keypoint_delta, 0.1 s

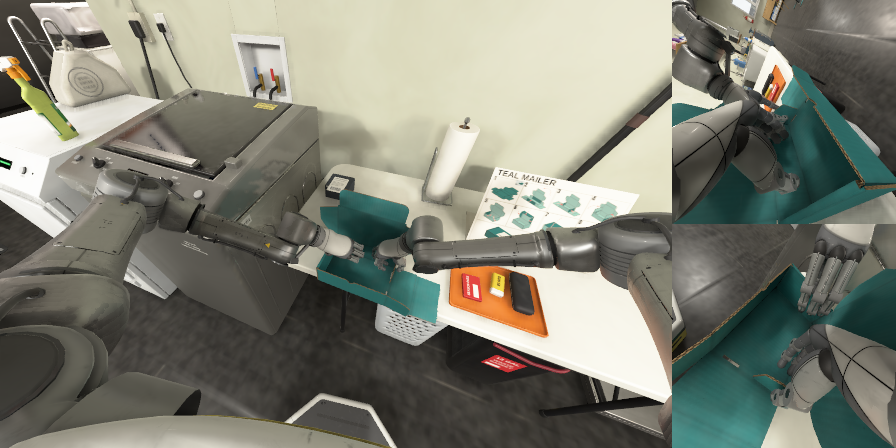R 190 662 425, 27 96 4, -88 23 41, 33, tips 14 25 134, 24 75 134, 2 72 133, -12 117 130. L 30 625 452, 22 88 42, -94 8 33, 59, tips 12 -13 134, 25 -88 136, 7 -88 135, -11 -89 131. Base. Head 11 46. Camera 1467, 0 72 69, 100 0 0

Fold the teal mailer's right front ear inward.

R501463488514498488477504515t498490500i501514501m503517502r500497501 L517519510499507486490509486t500500500i500500500m500500500r500500500 B500500500
